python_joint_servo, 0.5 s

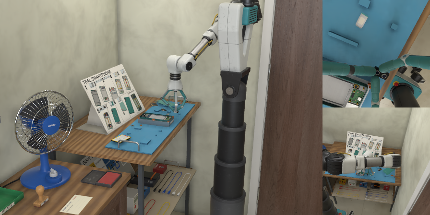R joints 71 59 -118 117 57 -57 -112, 414 -283 33, 0 1 -100, -100 -2 0, 9, tips 0 -7 165, 12 5 168, -11 5 168. Torso joints 548. Base. Camera -507 1681 809, 43 -84 -32, -89 -46 1
arm.servo_j([1.246, 1.036, -2.059, 2.036, 1.000, -0.998, -1.951])
arm.gripper.move(0.009)
arm.move_thumb(0.000, -0.007, 0.165)
arm.move_index(0.012, 0.005, 0.168)
arm.move_middle(-0.011, 0.005, 0.168)
torso.move(0.548)
base.move(0.000, 0.000, 0.000)

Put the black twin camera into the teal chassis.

arm.servo_j([1.166, 0.922, -1.873, 1.939, 1.093, -1.084, -0.879])
arm.gripper.move(0.000)
arm.move_thumb(0.000, -0.004, 0.164)
arm.move_index(0.003, 0.002, 0.163)
arm.move_middle(-0.002, 0.001, 0.163)
torso.move(0.547)
